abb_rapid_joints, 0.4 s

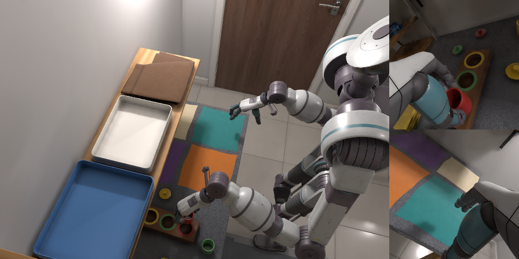R joints -19 7 2 142 5 -78 4, 355 -217 112, 0 0 -100, 100 0 0, 119, tips 21 -14 152, 30 130 154, 6 130 155. L joints 4 21 -2 121 -5 -91 47, 524 359 109, 0 0 -100, -77 -64 0, 46, tips 22 -24 153, 30 -90 155, 6 -90 154. Torso joints 569. Base. Camera 420 898 1522, 10 -57 -82, -97 -23 4
T_ROB_R: MoveAbsJ [-19.5,6.6,1.7,141.7,4.6,-78.4,4.2], vmax, fine, tool0;
T_ROB_R: g_MoveTo 119.0;
T_ROB_R: Set_thumb [21.3,-13.5,151.9];
T_ROB_R: Set_index [30.0,129.5,153.6];
T_ROB_R: Set_middle [5.7,130.2,154.5];
T_ROB_L: MoveAbsJ [3.8,21.5,-1.9,121.1,-5.2,-91.1,46.9], vmax, fine, tool0;
T_ROB_L: g_MoveTo 45.8;
T_ROB_L: Set_thumb [21.9,-23.7,153.3];
T_ROB_L: Set_index [30.0,-90.0,154.8];
T_ROB_L: Set_middle [5.6,-89.9,154.4];
Set_torso [568.7];
Set_base [0.0,0.0,0.0];

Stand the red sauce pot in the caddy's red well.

T_ROB_L: MoveAbsJ [2.3,23.0,1.0,118.7,-2.9,-87.1,45.9], vmax, fine, tool0;
T_ROB_L: g_MoveTo 30.9;
T_ROB_L: Set_thumb [22.7,-40.7,150.2];
T_ROB_L: Set_index [29.1,-78.5,152.6];
T_ROB_L: Set_middle [5.9,-83.7,152.9];
Set_base [0.0,-0.1,0.0];
